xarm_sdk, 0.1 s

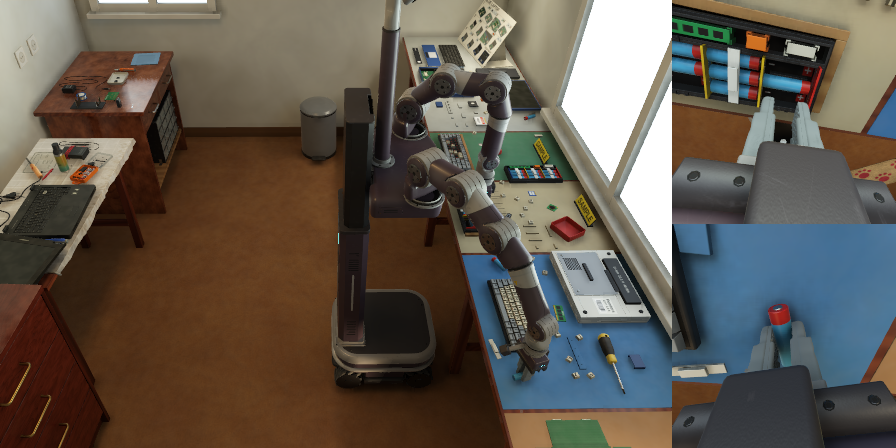R 339 -624 17, 0 0 -100, 28 -96 0, 17. L 329 62 97, -1 1 -100, 0 -100 -1, 21. Base. Camera -246 -1546 1435, 2 75 -66, 100 -2 0
right.set_servo_cartesian([339.3, -624.3, 17.5, 179.9, -0.1, 16.2])
right.set_gripper_position(154)
left.set_servo_cartesian([329.4, 61.5, 97.3, -179.5, 0.5, 0.2])
left.set_gripper_position(190)
base.move(0.0, 0.0, 0.0)

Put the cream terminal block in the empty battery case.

right.set_servo_cartesian([339.2, -624.4, 25.9, 179.9, -0.1, 16.2])
right.set_gripper_position(0)
left.set_servo_cartesian([333.7, 67.3, 96.8, -179.5, 0.5, 0.2])
base.move(0.1, 0.1, 0.0)
